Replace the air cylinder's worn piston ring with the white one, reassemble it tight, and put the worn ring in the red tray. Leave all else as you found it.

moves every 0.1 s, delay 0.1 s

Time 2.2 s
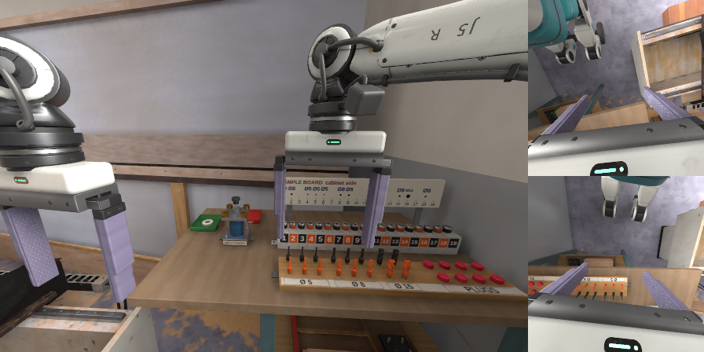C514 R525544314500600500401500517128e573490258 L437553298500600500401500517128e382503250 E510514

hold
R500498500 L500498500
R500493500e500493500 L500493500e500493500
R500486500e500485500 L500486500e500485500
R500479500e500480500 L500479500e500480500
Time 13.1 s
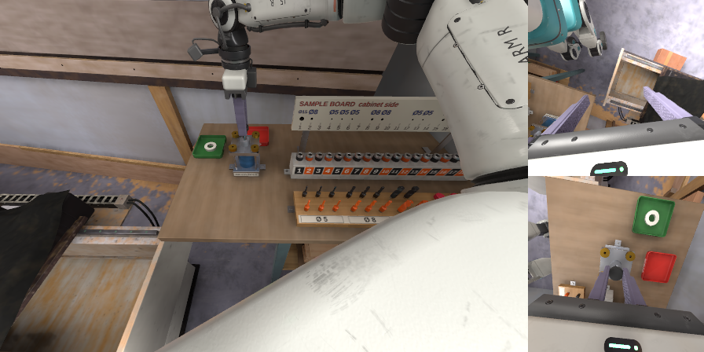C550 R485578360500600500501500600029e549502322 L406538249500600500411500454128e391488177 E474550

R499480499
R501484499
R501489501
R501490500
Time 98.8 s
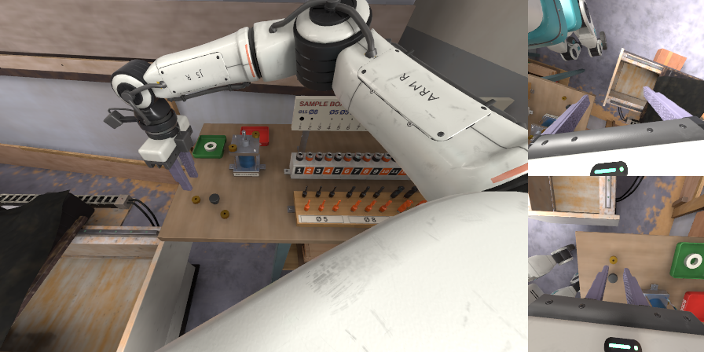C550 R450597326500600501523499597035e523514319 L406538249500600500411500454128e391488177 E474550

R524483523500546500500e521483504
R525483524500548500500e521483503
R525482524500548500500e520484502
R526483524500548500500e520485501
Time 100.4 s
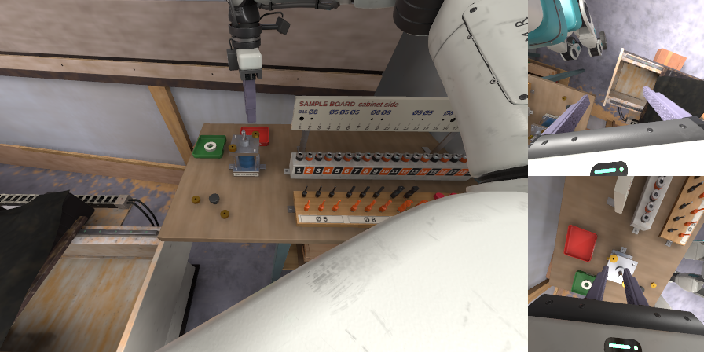C550 R492574367500600500509500400035e552501322 L406538249500600500411500454128e391488177 E474550

R505536504500510500500
R501531501
R499522500
R500515500
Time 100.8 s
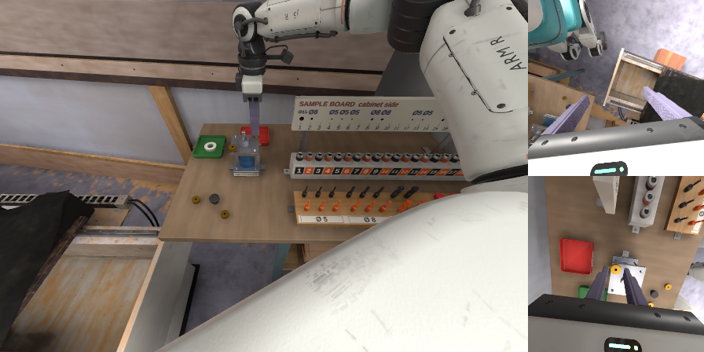C550 R493588369500600500500500400035e552506324 L406538249500600500411500454128e391488177 E474550

R500510500
R500507500
R500504500
hold
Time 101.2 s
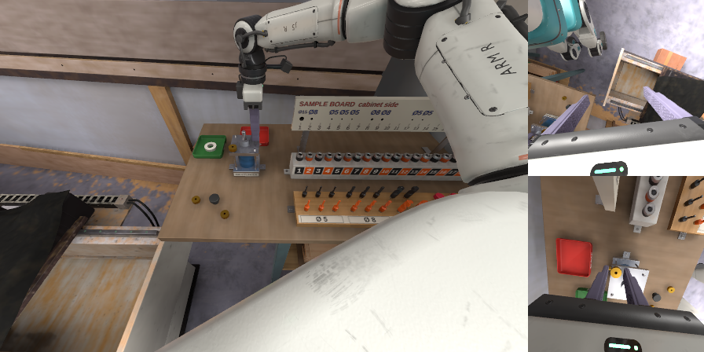C550 R493591369500600500500500400035e552508325 L406538249500600500411500454128e391488177 E474550

hold
R500500500500500500465
hold
hold
hold
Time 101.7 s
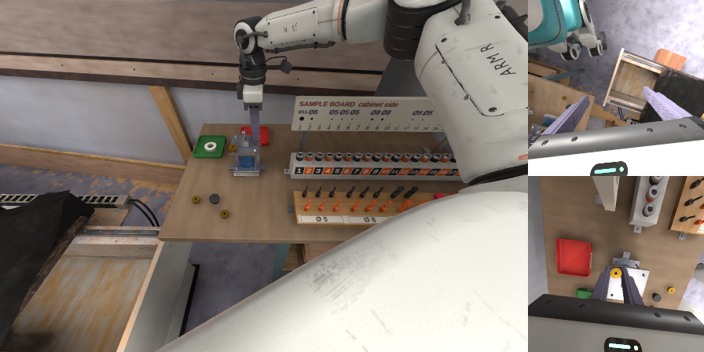C550 R493591369500600500500500400025e552508325 L406538249500600500411500454128e391488177 E474550

R500500500500496500500
R500500500500477500500e505507502
R500499500500457500500
R500499500500449500500
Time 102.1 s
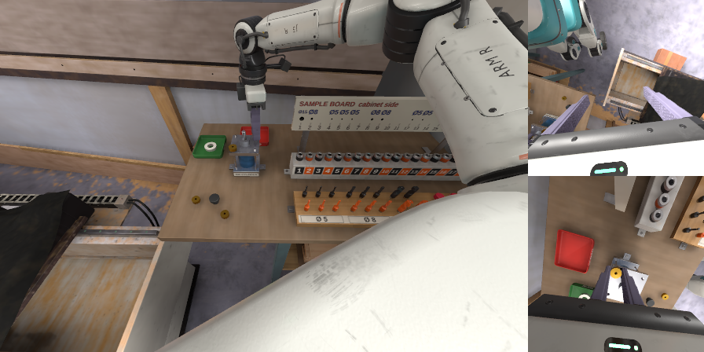C550 R493591369500600500533500406025e553510325 L406538249500600500411500454128e391488177 E474550

R500499500500447500500
R500499500500447500500
R500499499500447500500
R500499499500447500500
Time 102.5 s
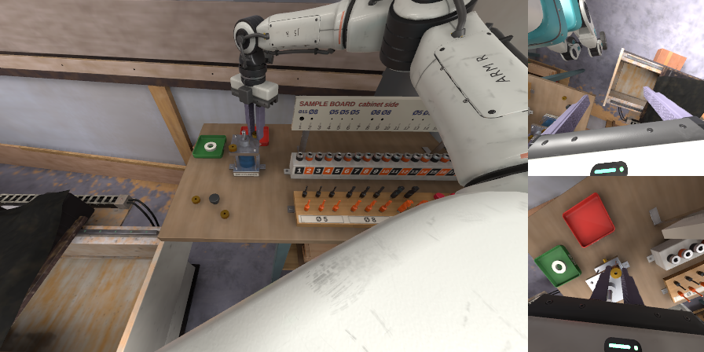C550 R493591369500600500591500458025e555513326 L406538249500600500411500454128e391488177 E474550

R500499499500446500500
R500499499500446500500
R500499499500447500500
R500499499500447500500
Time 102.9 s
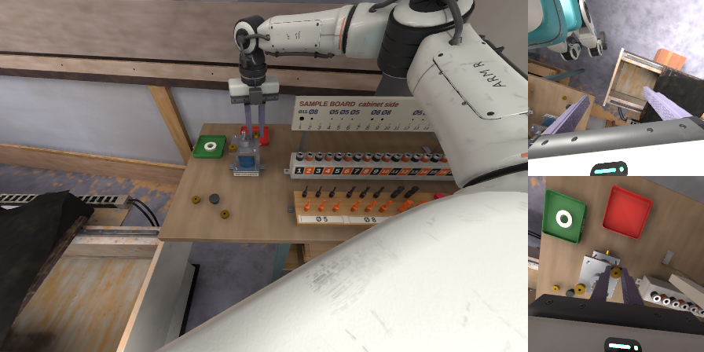C550 R493591369500600500593500537025e556516327 L406538249500600500411500454128e391488177 E474550

R500498499500447500500
R500498499500447500500e501501500
R500498499500447500500
R500498499500446500500
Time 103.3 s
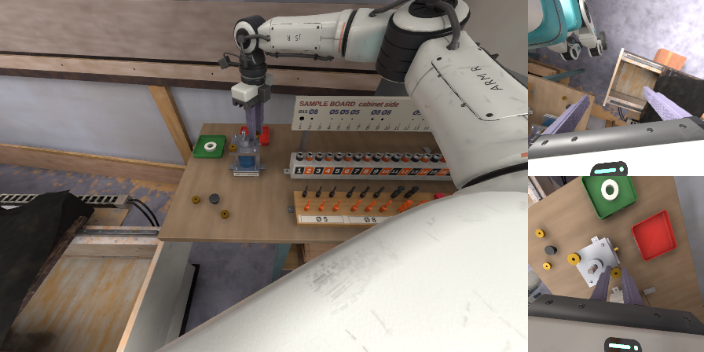C550 R493591368500600500538500592025e556517327 L406538249500600500411500454128e391488177 E474550

R500498500500446500500
R500498500500447500500
R500498500500447500500
R500498500500447500500
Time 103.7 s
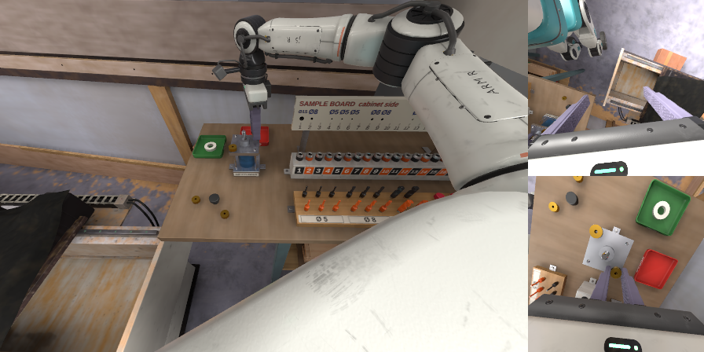C550 R493591368500600500460500591025e556519328 L406538249500600500411500454128e391488177 E474550

R500498500500447500500e499499500
R500498500500447500500
R500497500500447500500
R500497500500447500500
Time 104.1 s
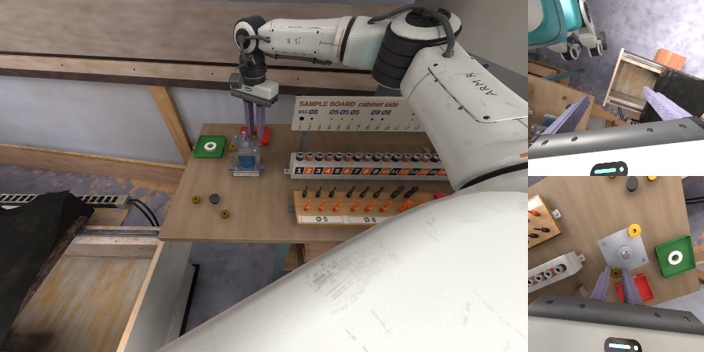C550 R493591368500600500406500535025e557520328 L406538249500600500411500454128e391488177 E474550

R500497500500446500500
R500497500500446500500
R500497500500450500500
R500497500500469500500
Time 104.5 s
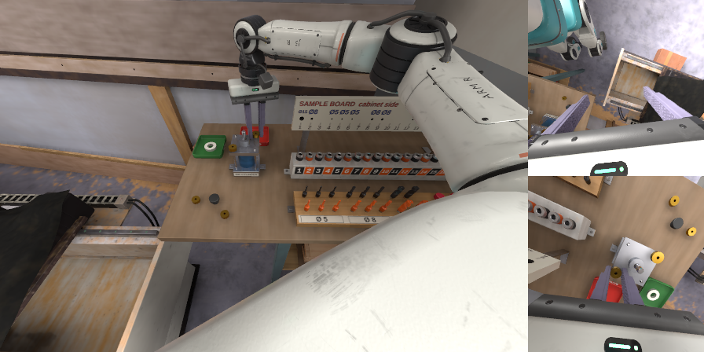C550 R493591368500600500409500458025e557522328 L406538249500600500411500454128e391488177 E474550

hold
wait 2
R500497500500500500510
hold
hold
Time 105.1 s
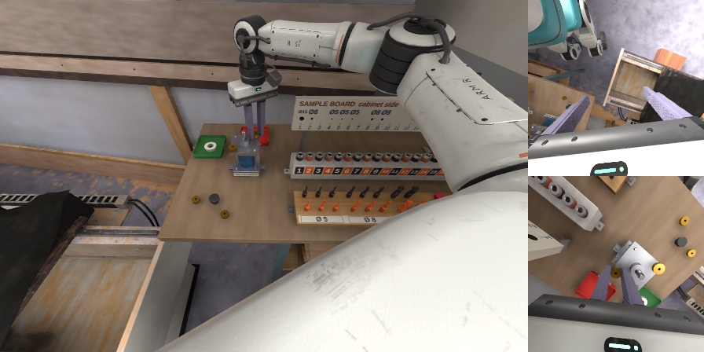C550 R493591368500600500414500449025e557522328 L406538249500600500411500454128e391488177 E474550

hold
hold
hold
R500502499500512500500
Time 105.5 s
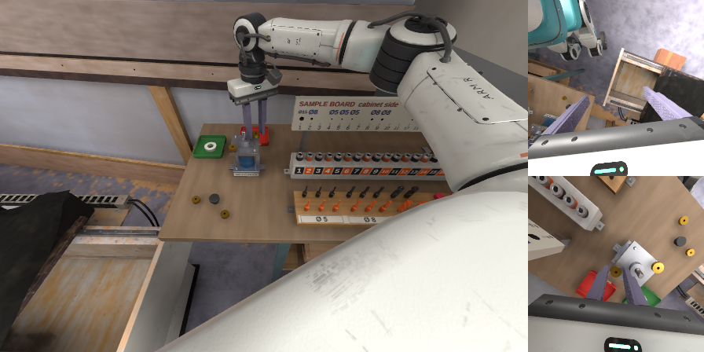C550 R493590369500600500414500449035e557522328 L406538249500600500411500454128e391488177 E474550

R500501499500533500500e500495499
R500500500500548500500
R500500500500553500500
R500501500500553500500
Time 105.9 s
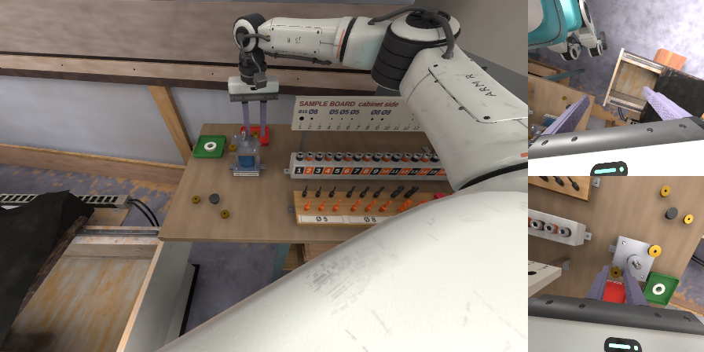C550 R493590369500600500400500510035e557520328 L406538249500600500411500454128e391488177 E474550

R500500500500553500500
R500500500500553500500
R500500500500553500500
R500501500500553500500e499495499
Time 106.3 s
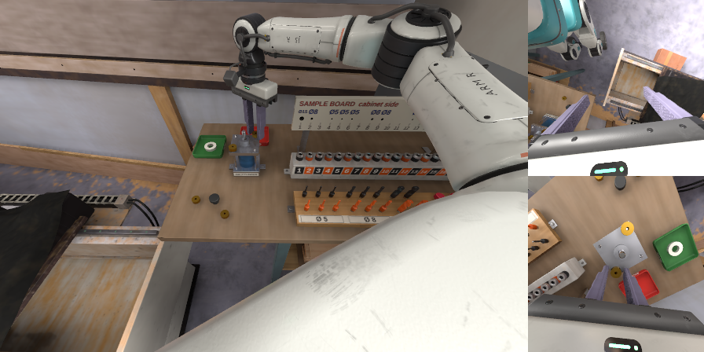C550 R493590369500600500438500578035e556520328 L406538249500600500411500454128e391488177 E474550

R500500500500553500500
R500500500500554500500
R500500500501554500500
R500500500501553500500
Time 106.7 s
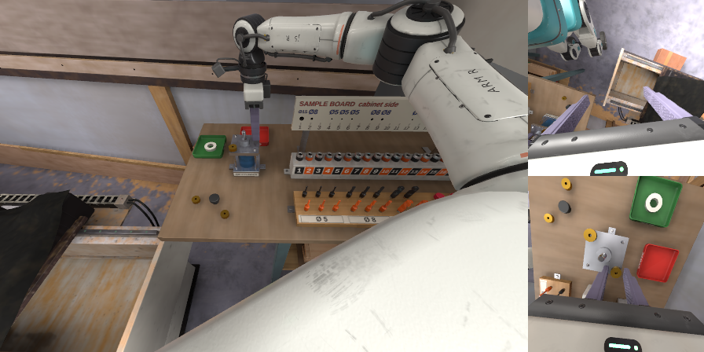C550 R493590369500600500514500599035e556518328 L406538249500600500411500454128e391488177 E474550

R500500500500553501500
R500500500500553501500e499494499
R500500500500553500500
R499500499500553500500
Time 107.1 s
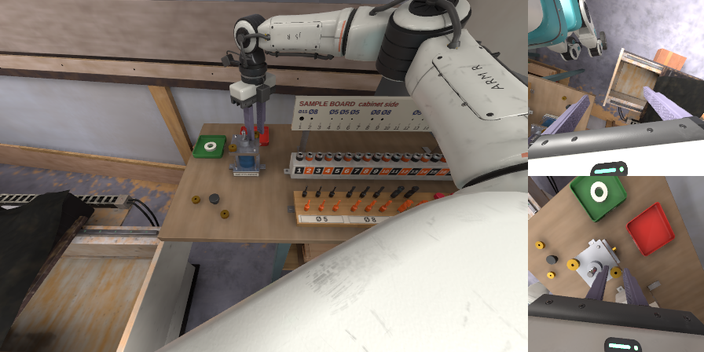C550 R493590369500600500581500559035e556516327 L406538249500600500411500454128e391488177 E474550

R500501500500553500500
R501500500500553500500
R501500500500553500500
R500500500500553500500e497492498
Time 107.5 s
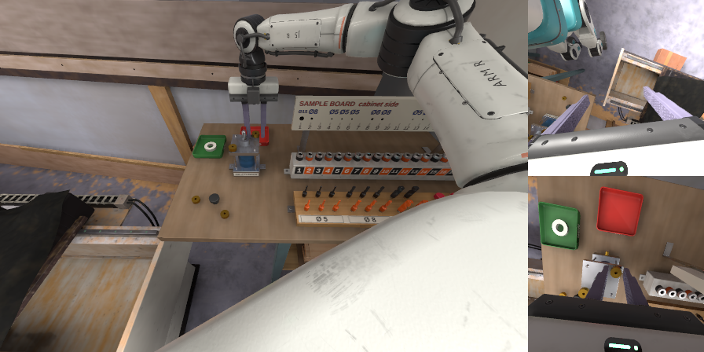C550 R493590368500600500598500482035e555514327 L406538249500600500411500454128e391488177 E474550

R500500500500553500500
R500500500500553500500
R500500500500553500500
R499500500500553500500
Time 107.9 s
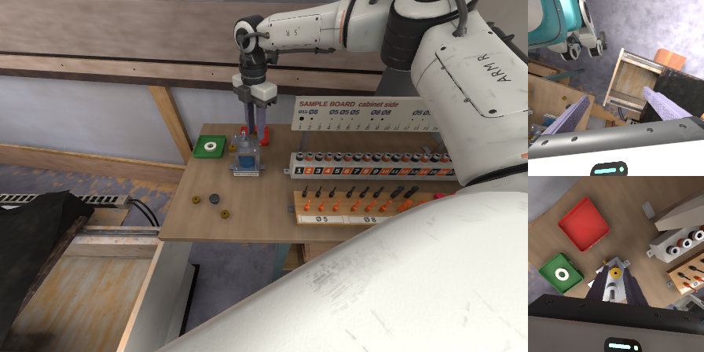C550 R493591368500600500556500417035e554511326 L406538249500600500411500454128e391488177 E474550

R499500500500554500500
R500500500500542500500
R501500500500520500500
hold
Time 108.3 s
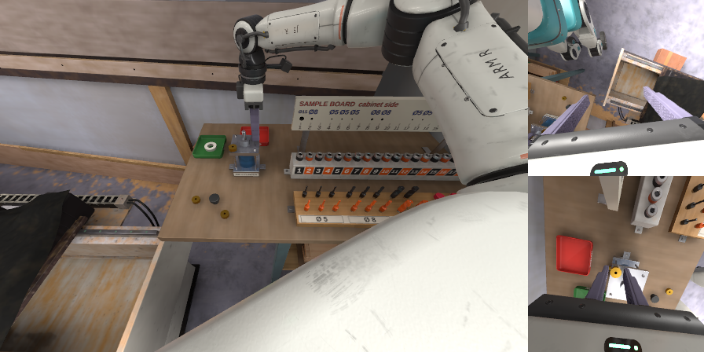C550 R493591368500600500501500400035e554510326 L406538249500600500411500454128e391488177 E474550

hold
hold
R500500500500500500465
hold
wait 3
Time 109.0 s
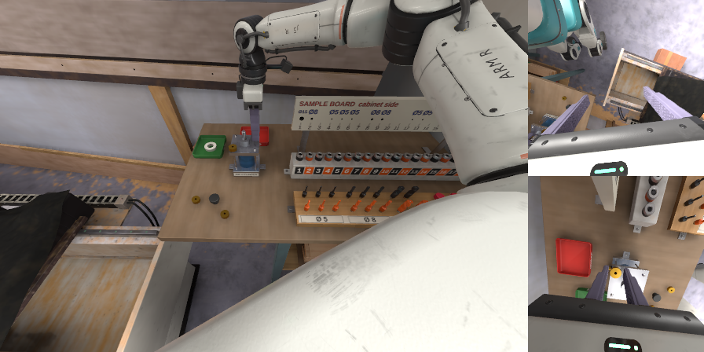C550 R493591369500600500500500400024e554510325 L406538249500600500411500454128e391488177 E474550

hold
R500500500500487500500
R500500500500466500500
R500500500500452500500
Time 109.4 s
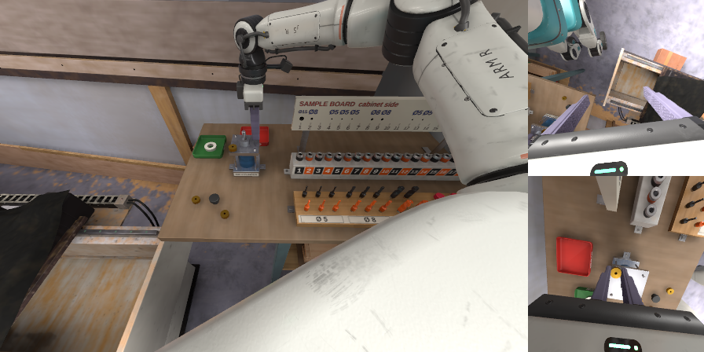C550 R493591369500600500515500401023e554511326 L406538249500600500411500454128e391488177 E474550

R500500500500448500500
R500500499500447500500e501502501
R500499499500447500500
R500499499500447500500
